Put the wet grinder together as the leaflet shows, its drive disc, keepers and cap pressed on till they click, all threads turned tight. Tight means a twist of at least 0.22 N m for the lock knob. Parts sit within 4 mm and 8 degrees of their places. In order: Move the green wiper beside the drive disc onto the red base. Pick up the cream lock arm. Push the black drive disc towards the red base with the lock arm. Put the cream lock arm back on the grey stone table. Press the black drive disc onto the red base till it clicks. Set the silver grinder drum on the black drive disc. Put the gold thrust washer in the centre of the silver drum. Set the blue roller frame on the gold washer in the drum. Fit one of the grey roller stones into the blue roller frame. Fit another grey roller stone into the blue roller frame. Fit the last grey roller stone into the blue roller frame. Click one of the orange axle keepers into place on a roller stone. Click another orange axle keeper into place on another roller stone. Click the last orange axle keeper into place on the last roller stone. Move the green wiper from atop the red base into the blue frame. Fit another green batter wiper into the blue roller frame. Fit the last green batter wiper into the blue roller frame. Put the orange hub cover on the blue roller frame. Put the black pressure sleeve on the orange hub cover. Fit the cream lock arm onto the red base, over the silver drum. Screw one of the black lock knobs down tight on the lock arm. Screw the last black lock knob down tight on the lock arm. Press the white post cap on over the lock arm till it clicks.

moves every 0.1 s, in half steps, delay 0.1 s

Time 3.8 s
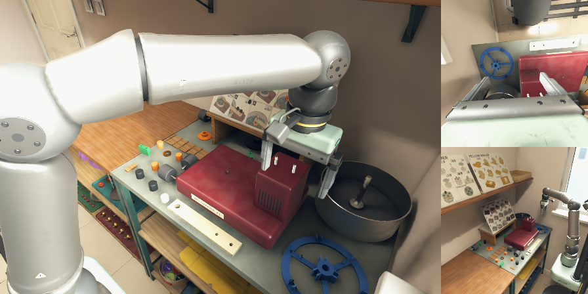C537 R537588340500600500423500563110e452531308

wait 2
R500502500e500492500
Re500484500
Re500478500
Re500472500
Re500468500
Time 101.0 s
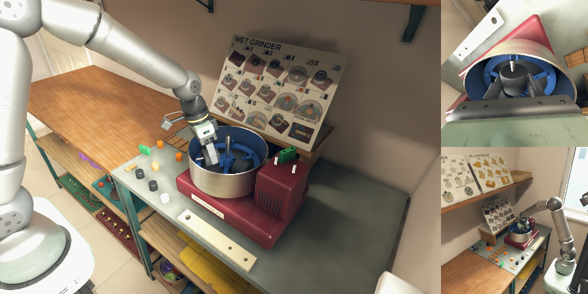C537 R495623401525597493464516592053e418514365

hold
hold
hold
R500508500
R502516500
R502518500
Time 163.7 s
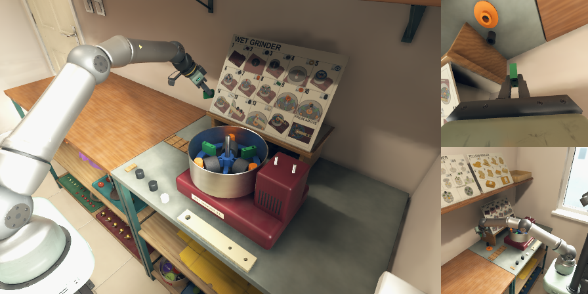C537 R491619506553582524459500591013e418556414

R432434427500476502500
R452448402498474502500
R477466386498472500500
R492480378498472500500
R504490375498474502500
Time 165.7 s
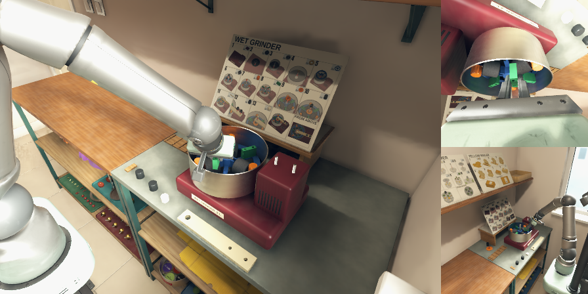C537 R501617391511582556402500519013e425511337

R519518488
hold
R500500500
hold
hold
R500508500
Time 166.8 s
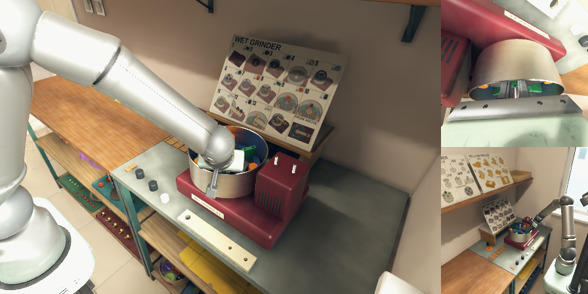C537 R505624388509581558401500515013e435516335

R500514500
hold
hold
R500502500500500500511
hold
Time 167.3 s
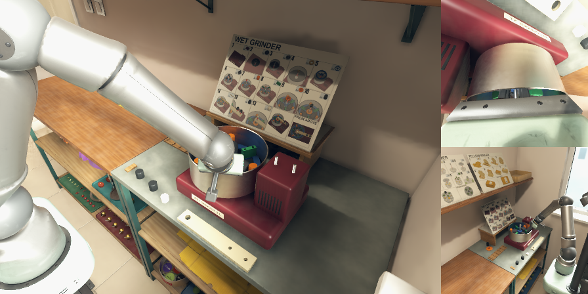C537 R505627388509581558401500515013e437517335

hold
hold
R500490498
R500474500
R500450500498504502500
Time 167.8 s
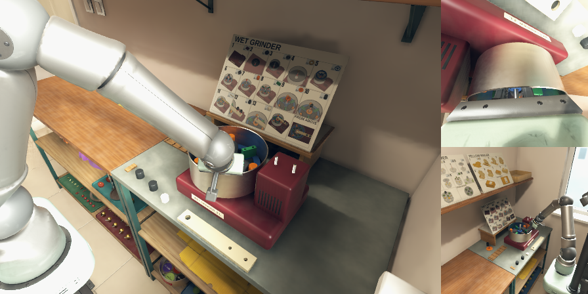C537 R505625388509581558401500515024e436517335

R502426500498508502500
R498416504498512502500
R493426511496514504500
R485442535495518506503
R469458567495524506500
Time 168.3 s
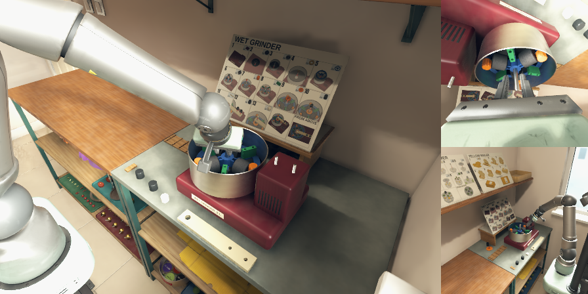C537 R504606390513583554403498525024e423511337

R457472590493530507500
R450484600493532509500
R447492607493532509504
R445498609493532507500
R445500609495530506500
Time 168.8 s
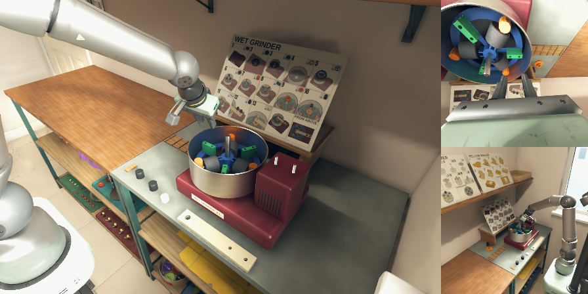C537 R491600416521588543415494552031e413508344

R447500609495528508500
R447502609495528508503
R447506609495530506500
R453516608493532507500
R461532610493534509500
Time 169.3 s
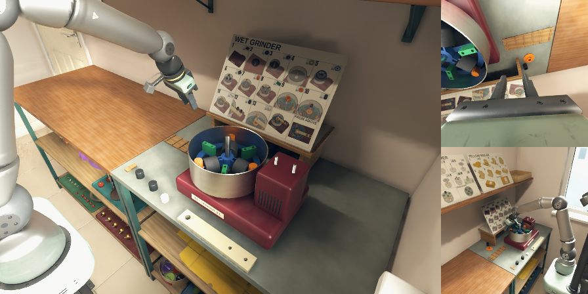C537 R476601447525592532432493573034e413511358

R474550604493534509505
R490568595493536509500
R505586582493536509500
R518600567493534509500
R529606554495530506503
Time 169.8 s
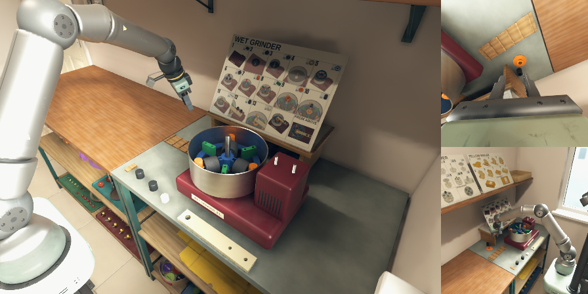C537 R473619473525596515461496592039e418526387

R538608545495528506500
R539604537497526506500
R537594531496524504500
R528572524496518504500
R517548517498512504500
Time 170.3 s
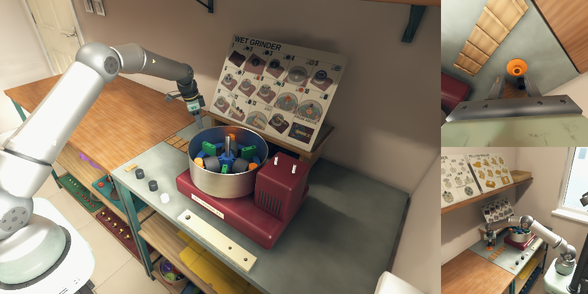C537 R482647484522598503486500599042e426553408

R513526507
R504510504500502500500
hold
hold
hold
hold
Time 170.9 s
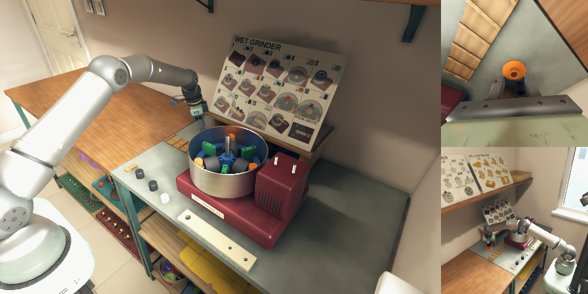C537 R484652486520598502490500599042e429562412

R504508500
R506516500
R508526499
R508530499
R508528499
R506520500
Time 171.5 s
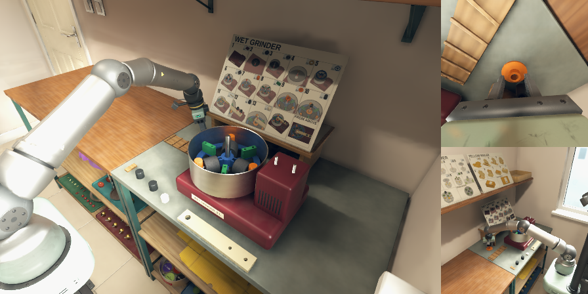C537 R485657486520598502490500599042e430565413

R502508500
hold
R500500500500500500460
R500500500500500500460
R500500500500500500460
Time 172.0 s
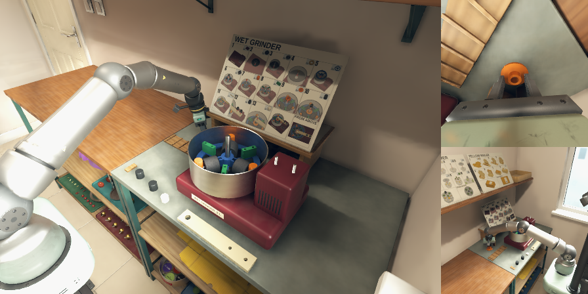C537 R486660486521598502490500599040e431567413

hold
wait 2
R494484498
R488464497500498500500
R475436492500492500500e488442477
R463416485500486500500
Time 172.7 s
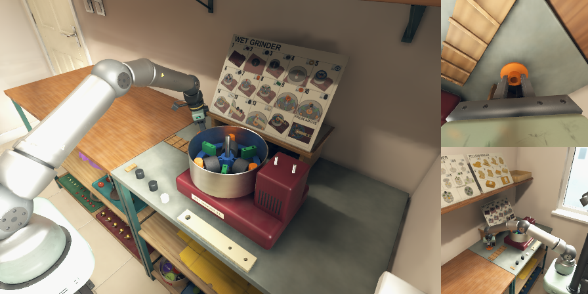C537 R485656485521598502489500599027e430564412

R454398482500484500500
R448392480500482500500
R446388478500482500500
R448386474498482500500
R457386465498480502500
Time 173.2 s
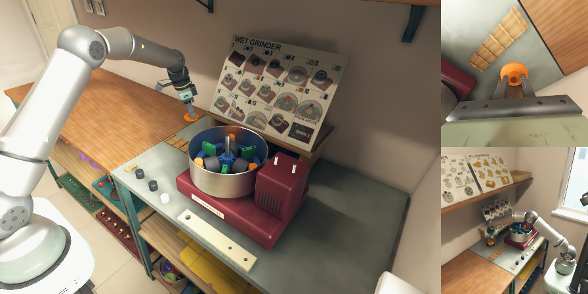C537 R472629480521598506474499597027e422540401

R472390454498478502500
R497400436498476500500
R522416422498474500500
R551442410500474502500
R570466404500476502500
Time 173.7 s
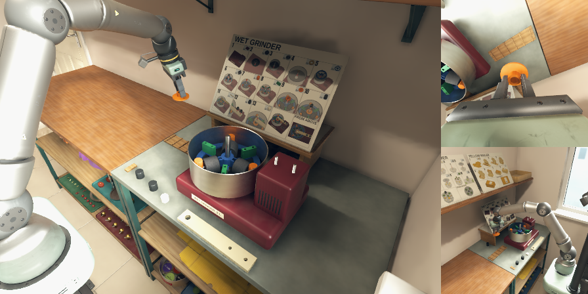C537 R468600465519598510453500588027e416522381

R581484405498480500500
R583496407498482500500
R582504405500480500500
R580506401500480500500
R572508400500482500500
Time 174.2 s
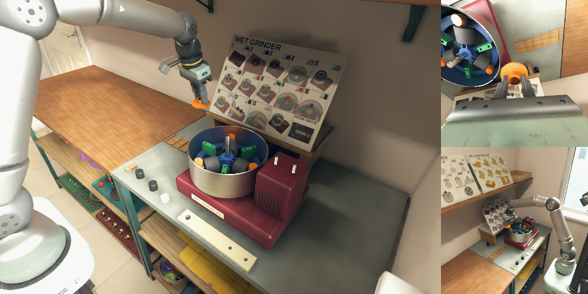C537 R490596439516598513436500577027e422516366

R566512398500482500500
R554514401500484498500
R541514412500486498500
R527512436498490500500
R515508461498494500500
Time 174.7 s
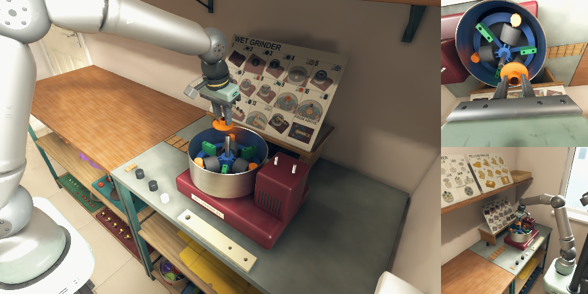C537 R506599412514598516424500565027e426514355

R506506481
hold
R500500500
hold
hold
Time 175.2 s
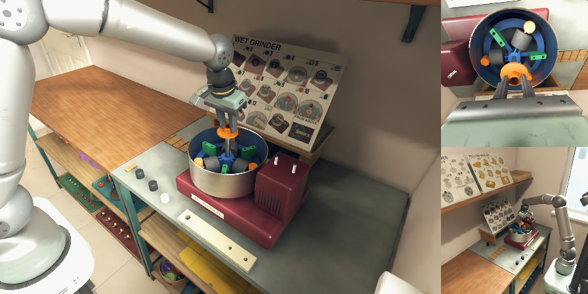C537 R508601406514598516422501563027e427514353

hold
R500504502
R502508504
R502510502
R500510500
R500512500
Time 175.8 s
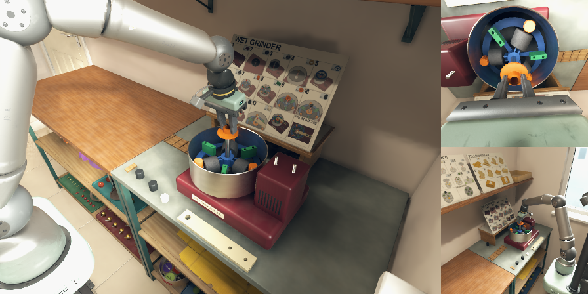C537 R508602407514598516423501563027e427514354

R500516502
R500526500
R500534500
R500546502
R500556500
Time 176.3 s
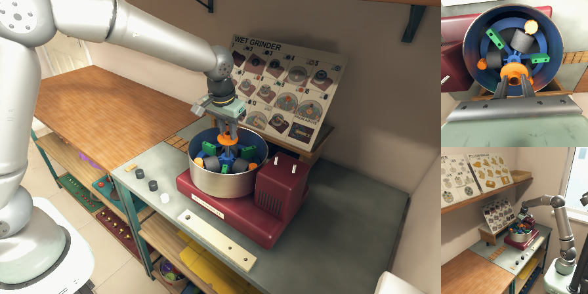C537 R508608407514598516423501563027e429515355

R500558500
R500552500
R498536500
R500524500
hold
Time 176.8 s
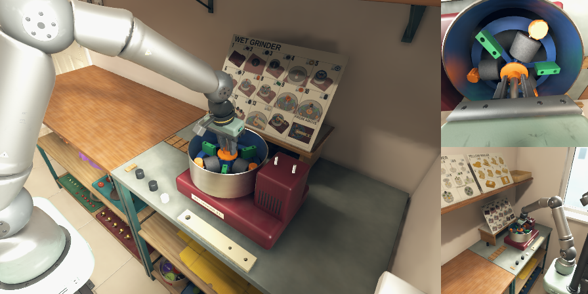C537 R508622407514598516423501563027e434518357

R500504500
hold
hold
R500502500500500502511
hold
hold
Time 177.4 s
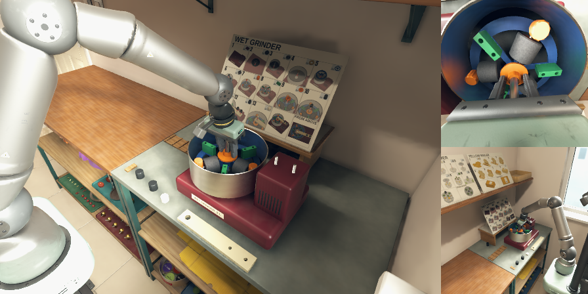C537 R508623407513598516423500563038e435519357

hold
R500492500
R500476500
R500452500
R500430500
R500414500500502498500
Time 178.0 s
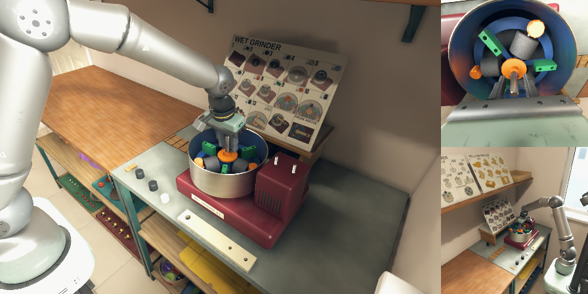C537 R508616407513598516423500563038e433517356

R500408500500504498500
R500412502500508498500
R500422502502512496500
R493442515502514494500
R483470534502514494500
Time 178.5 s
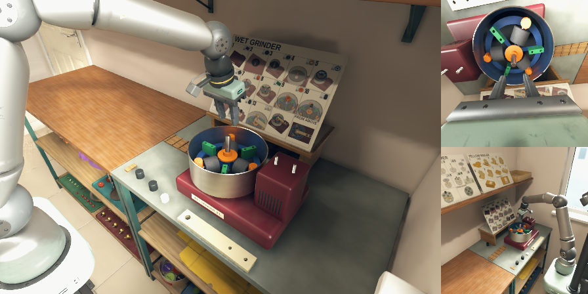C537 R508592407517597516428502569038e424513353

R473502558503520494500
R460528576505530490500
R453546586505534486500
R451556590505530488500
R451560588505528490500
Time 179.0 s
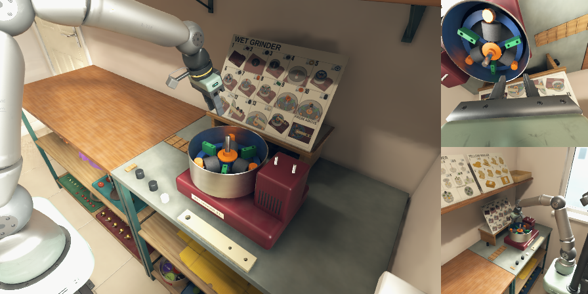C537 R498598426530595513447505585038e418512359

R451562588503526490500
R451562588503526490500
R453564590505526490500
R457564588505526490500
R463566591505528490500
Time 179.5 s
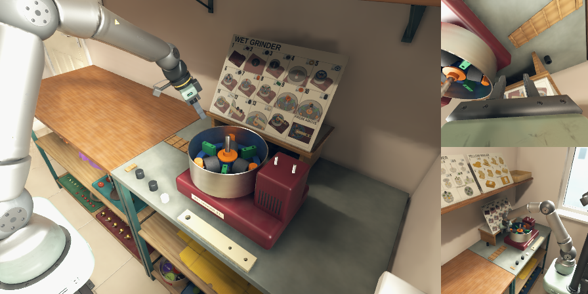C537 R485615451542591507470506595038e415519378

R477570592505528490500
R492572593505528488500e492584597
R509574590505530488500
R525574586505530488500
R535568579505526490500
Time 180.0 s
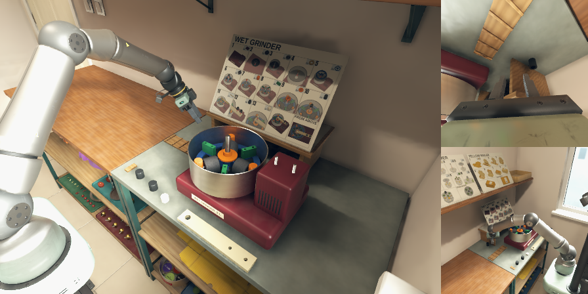C537 R483635476552585498499504600038e412541405

R540560567505522492500
R540546549503516494500
R531530532502510496500
R519514516502506496500
R508506505
